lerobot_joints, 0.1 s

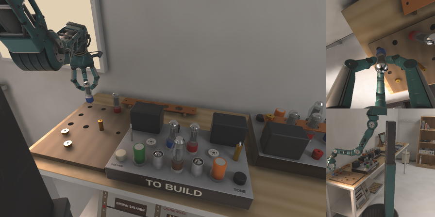R joints 8 23 72 14 -57 158, 578 -48 128, 1 0 -100, -98 -18 0, 23, tips 0 -18 151, 19 11 151, -17 10 152. Torso joints 835. Base. Camera -251 -203 497, 83 -19 -52, -21 -98 2
{"j1.pos": 8.1, "j2.pos": 23.2, "j3.pos": 71.9, "j4.pos": 14.0, "j5.pos": -57.0, "j6.pos": 158.0, "grip.pos": 15, "thumb_x.pos": 0.0, "thumb_y.pos": -18.0, "thumb_z.pos": 151.4, "index_x.pos": 18.8, "index_y.pos": 10.9, "index_z.pos": 151.3, "middle_x.pos": -16.8, "middle_y.pos": 9.7, "middle_z.pos": 151.9, "t1.pos": 835.3, "forward.pos": 0.0, "left.pos": 0.0, "turn_left.pos": 0.0}

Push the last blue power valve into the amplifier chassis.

{"j1.pos": 12.0, "j2.pos": 19.7, "j3.pos": 84.6, "j4.pos": 15.0, "j5.pos": -66.9, "j6.pos": 157.0, "grip.pos": 5, "thumb_x.pos": 0.0, "thumb_y.pos": -3.0, "thumb_z.pos": 144.4, "index_x.pos": -1.2, "index_y.pos": -0.1, "index_z.pos": 140.3, "middle_x.pos": 4.2, "middle_y.pos": -2.3, "middle_z.pos": 139.9, "t1.pos": 835.3, "forward.pos": 0.0, "left.pos": 0.0, "turn_left.pos": 0.0}
